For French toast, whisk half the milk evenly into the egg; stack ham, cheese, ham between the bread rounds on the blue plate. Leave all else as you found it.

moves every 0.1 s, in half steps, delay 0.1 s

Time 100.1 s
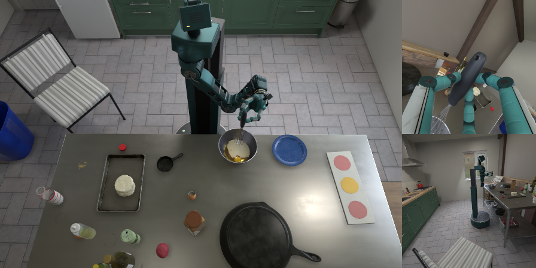C561 R546761417434492425425499566027t500475652i517510650m482510650e537823479

Ri499493498m501492498
Ri499493498m501493498
Ri499493498m501493498
Ri499493499m501493499
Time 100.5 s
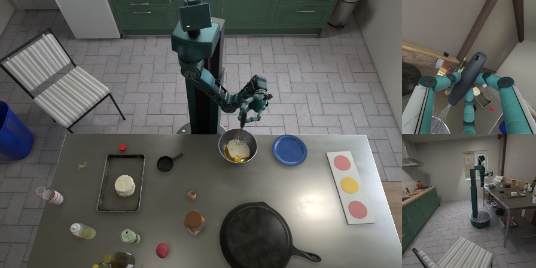C561 R546761417434491425425499566027t500475652i517510650m483510650e537823479

Ri499493499m501493499
Ri499493499m501493499
Ri499493498m501492498
Ri499493498m501492498
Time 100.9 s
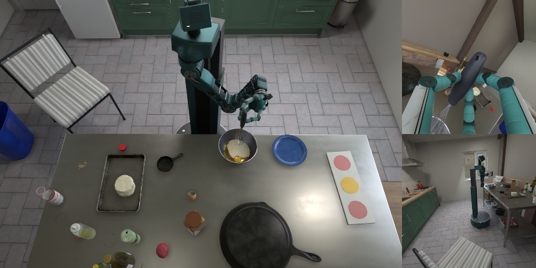C561 R546761417434491425425499566027t500475652i517510650m482510650e537823479

Ri499493498m501492498
Ri499493498m501493498
Ri499493498m501493498
Ri499493499m501493498
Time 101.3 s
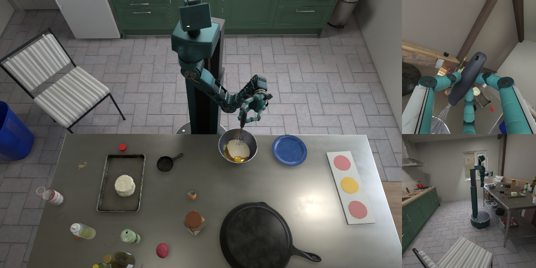C561 R546761417435491425425499566027t500475652i517510650m483510650e537823479

Ri500493499m501493499
Ri499493499m501493499
Ri499493499m501493499
Ri499493498m501492498
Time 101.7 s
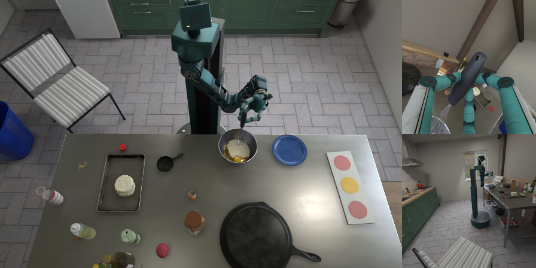C561 R546761417434491425425499566027t500475652i517510650m482510650e537823479

Ri499493498m501492498
Ri499493498m501492498
Ri499493498m501493498
Ri499493498m501493498
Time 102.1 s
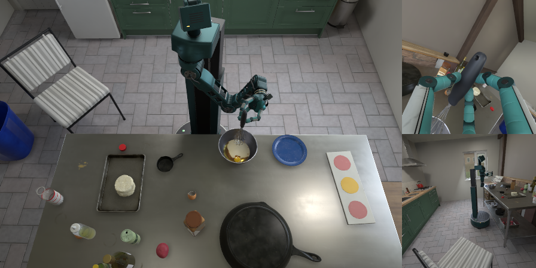C561 R546761417434491425425499566027t500475652i517510650m483510650e537823479

Ri499493499m501493499
Ri500493499m501493499
Ri499493499m501493499
Ri499493498m501492498
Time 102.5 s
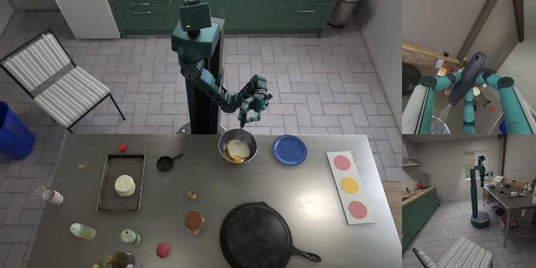C561 R546761417434491425425499566027t500475652i517510650m482510650e537823479

Ri499493498m501492498
Ri499493498m501492498
Ri499493499m501492498
Ri500493499m501492498
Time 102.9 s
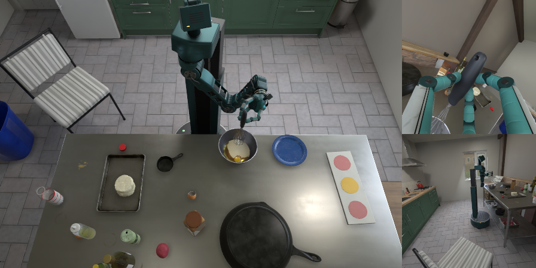C561 R546761417434491425425499566027t500475652i517510650m483510650e537823479

Ri499493499m501493498
Ri499493498m501493498
Ri499493498m501493498
Ri499493499m501493499
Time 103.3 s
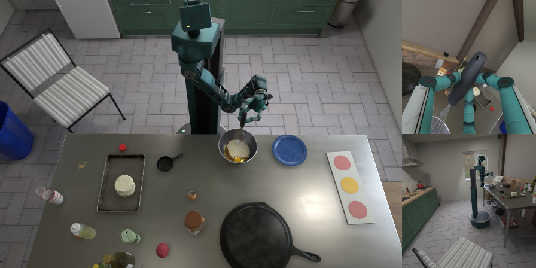C561 R546761417434491425425499566027t500475652i517510650m483510650e537823479

Ri499493499m501493499
Ri499493499m501493499
Ri499493498m501492498
Ri499493498m501492498
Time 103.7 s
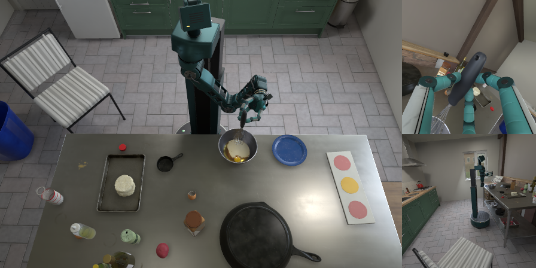C561 R546761417434491425425499566027t500475652i517510650m482510650e537823479

Ri499493498m501492498
Ri499493498m501493498
Ri499493498m501493498
Ri499493499m501493499
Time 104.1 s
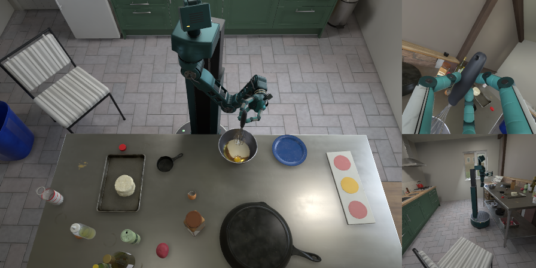C561 R546761417434491425425499566027t500475652i517510650m483510650e537823479

Ri500493499m501493499
Ri499493499m501493499
Ri499493498m501492498
Ri499493498m501492498
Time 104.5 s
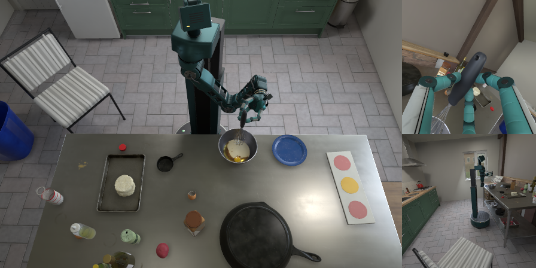C561 R546761417434491425425499566027t500475652i517510650m482510650e537823479

Ri499493498m501492498
Ri499493499m501493498
R499502502i499493499m501493498
R499536502i499493499m501493499
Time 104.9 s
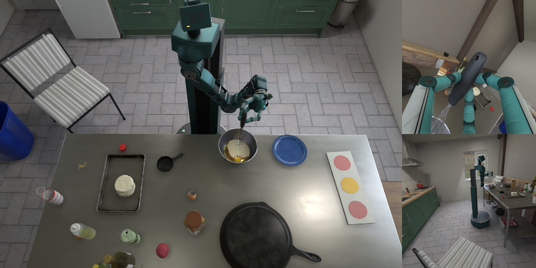C561 R546761417434491425425499566027t500475652i517510650m483510650e537823479

R501580503i499493498m501493498
R501606503502502501500i499493498m501493498
R499606502i499493498m501492498
R500592500i499493499m501493499
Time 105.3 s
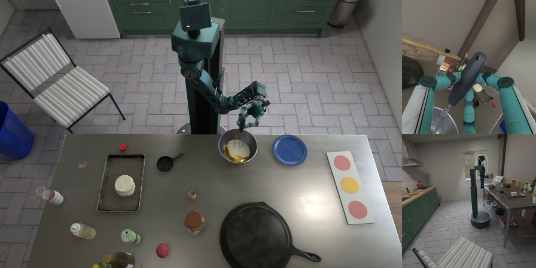C561 R546778418434492425425499566027t500475652i517510650m483510649e528829481

R504576498i499493499m501493499
R536554473i499493499m501493499
R573536444i499493498m501493498
R570518497i499493498m501492498
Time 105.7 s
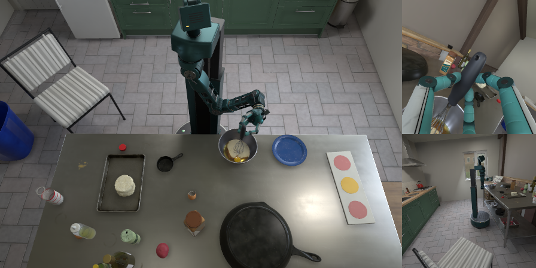C561 R550792415434492426425499567027t500475652i517510650m482510650e520834482

R536506585i499493498m501493498
R465500620i499493498m501493498
R393498591i499493499m501493499
R365500504t500514494i499493499m501493499
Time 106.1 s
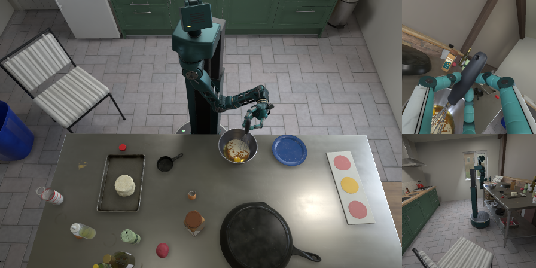C561 R552793428434492425425499566027t500475652i517510650m483510649e523832486

R381500422i499493498m500493499
R453500373i499493498m501493499
R536500369i499493498m501493499
R606500423i499493498m501493499
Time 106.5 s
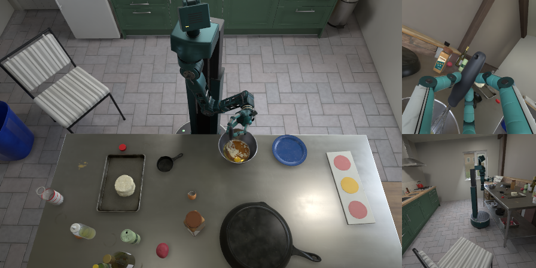C561 R535793413434492426425499567027t500475651i517510650m483510650e508838484

R637498492i499493498m501493498
R610498572i500493498m501493498
R548498625i501494500m501493498
R461500625i501494500m501493498
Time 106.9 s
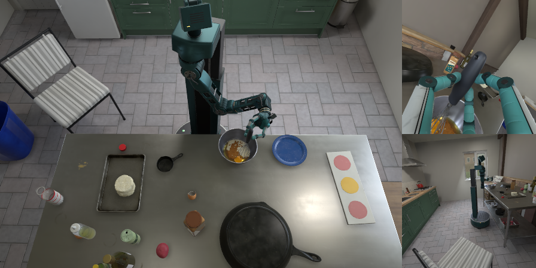C561 R558794416434492426425498567026t500475652i516509649m483510650e526831480

R391498587i501494500m501493498
R366500503i501494499m500493498
R380500424i501494499m500493499
R453500376i501494499m500493499
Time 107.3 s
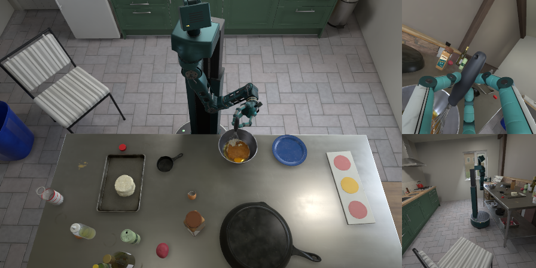C561 R538793427435492425425499566026t500475652i516509650m483510649e513837487

R534500368i501494499m500493499
R604498419i500494499m501493499
R636500491i500494499m501493499
R610500572i500494499m501493499
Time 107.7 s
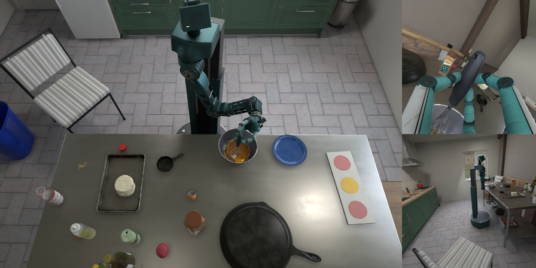C561 R547793407433492426426498567026t500475652i516509650m483510650e517834479

R547498627i501494499m501492498
R461498625i501494500m502492498
R390498584i501494499m502492497
R364498502i500494499m501492498
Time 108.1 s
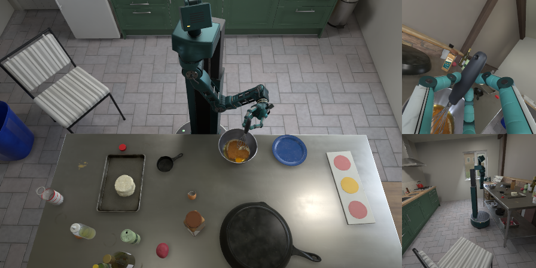C561 R552793428434492425425499566026t500475652i516509650m483510650e523832486

R380498424t500513494i500494499m501492498
R452500375i500494499m501493498
R533500369i501494499m501492498
R602500420i500494499m501492498
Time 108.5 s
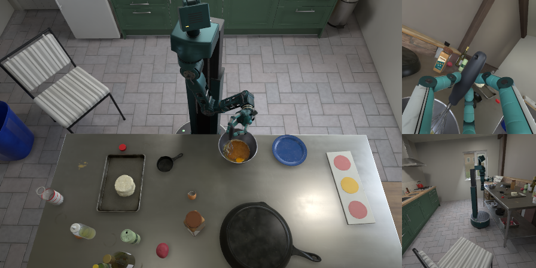C561 R535793413434492426425499567026t500475651i516509650m483510650e508838484

R636500491i500494499m501492498
R609498571i501494499m501492498
R548498625i501494499m501492498
R460498624i501494499m501492498
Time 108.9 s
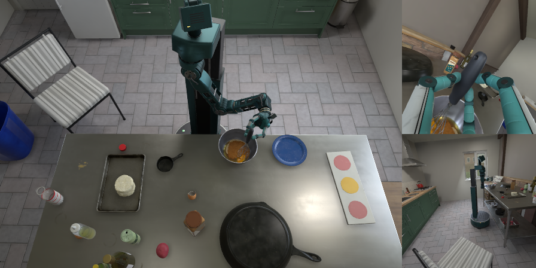C561 R558794416434492426425498567026t500475651i516509650m483510650e526831480

R389498586i501494499m501492498
R364498502i501494499m501492498
R381500422i501494499m501492498
R450500376i500494500m501492499
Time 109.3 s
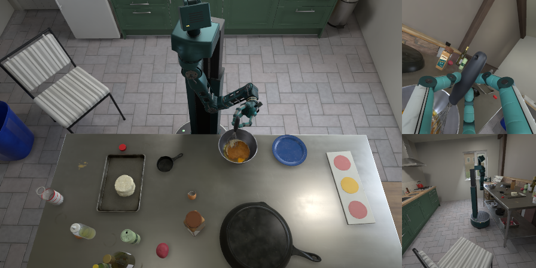C561 R538793427435492425425499566026t500475651i516509650m483510650e513837487

R533500369i500494500m501492499
R602500420i500494499m501492498
R636500491i500494499m502492498
R609498574i500494499m502492498
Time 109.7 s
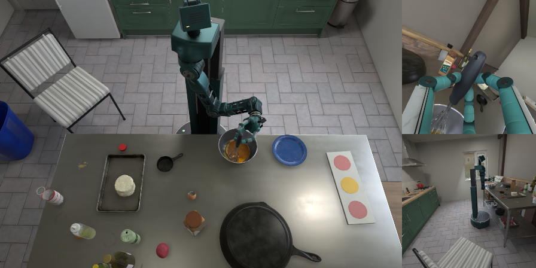C561 R547794407433492426426498567026t500475651i516509650m482510650e517835479

R547498627i501494499m502492498
R460498624i500494499m502492498
R390498584i500494499m502492498
R365500500i500494499m502492498
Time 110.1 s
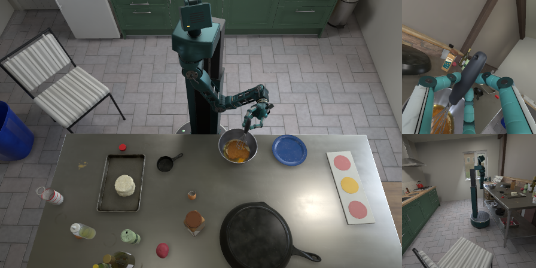C561 R552793429434492425425499566026t500475651i516509650m483510650e523832486

R381500422i500494499m502492498
R450500376i500494499m502492498
R533498369i500494499m502492498
R602500420i500494499m502492498
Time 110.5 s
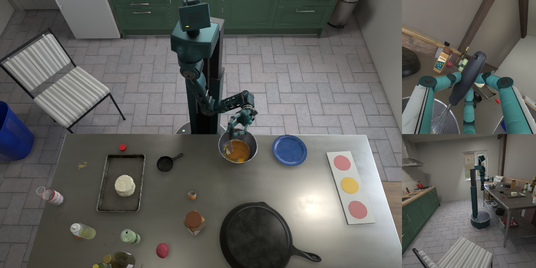C561 R535793413434492426425499567026t500475651i517510650m483510650e508838484

R633500487i500494499m502492498
R572498548i500494499m502492498
R472498574i500494499m502492498
R433498557i500494499m502492498
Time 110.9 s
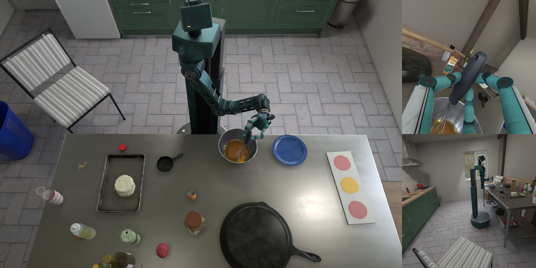C561 R553794413434492426425498567026t500475651i517510650m483510650e524831480

R459498524i500494499m502492498
R489500502500500500500i500494499m502492498
R504502498i500494499m502492498
Ri500494499m502492498
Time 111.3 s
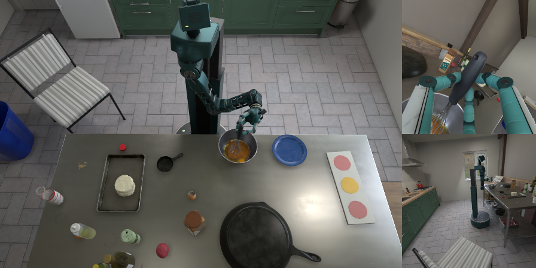C561 R545793418434492425425499566026t500475651i517510650m483510650e517835483

Ri500494499m502492498
Ri500494499m502492498
R496498500i500494499m502492498
R498498499i500494499m502492498
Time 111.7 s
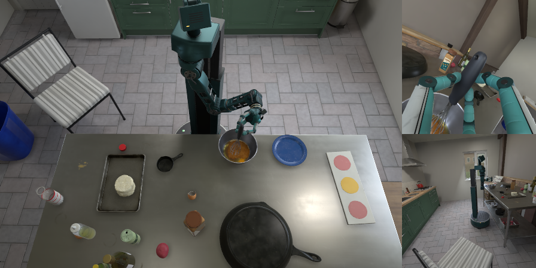C561 R545793418434492425425499566026t500475651i517510650m483510650e517835483

Ri500494499m502492498
Ri500494499m502492498
R497500501i500494499m502492498
Ri500494499m502492498
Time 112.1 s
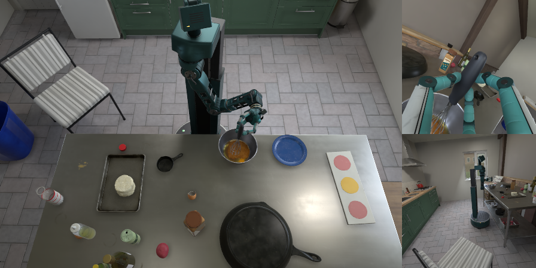C561 R546793418434492425425499566026t500475651i517510650m483510650e517835483

Ri500494499m502492498
Ri500494499m502492498
Ri500494499m502492498
Ri500494499m502492498
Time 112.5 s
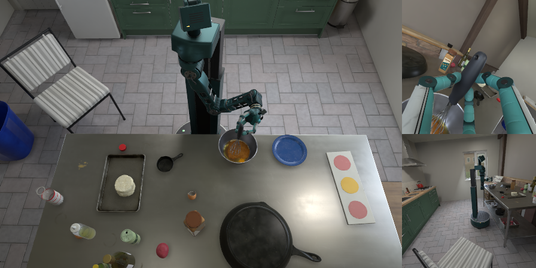C561 R545793418434492425425499566026t500475651i517510650m483510650e516835483

R527498522i500494499m502492498
R569498556i500494499m502492498
R539500546i500494498m502492497
R451500499i500494498m502492497
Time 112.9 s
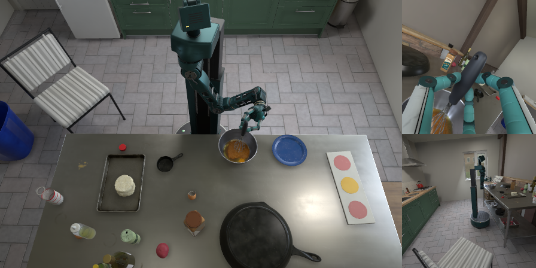C561 R554793425435492425425499566026t500475651i517510650m483510650e521833485

R398500433i500494499m502492498
R410498384i501494499m502492498
R481500417i500494499m502492498
R563502505i500494499m502492498
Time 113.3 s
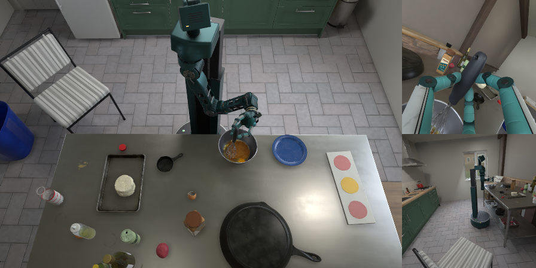C561 R537793410434492426425499567026t500475651i517510650m483510650e512836482

R590500590i500494499m502492498
R553498637i500494499m502492498
R486498586i500494499m502492498
R432498476i500494499m502492498
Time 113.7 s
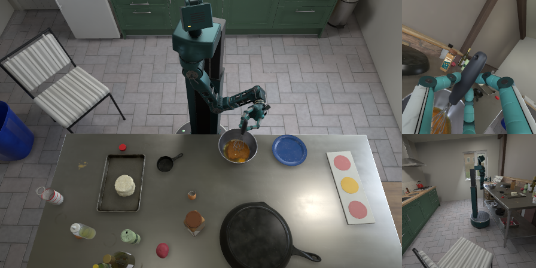C561 R551793428435492425424499565026t500475651i517510650m483510650e520834486

R441500387i500494499m502492498
R493502354i500494499m502492498
R540500421i500494499m502492498
R555500540i500494499m502492498
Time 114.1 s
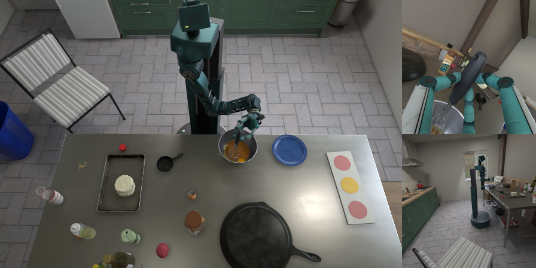C561 R543793407434492426425499567026t500475651i517510650m483510650e516835481

R521498624i500494499m502492498
R461496641i500494499m502492497
R438498560i500494499m502492497
R459500445i500494499m502492498
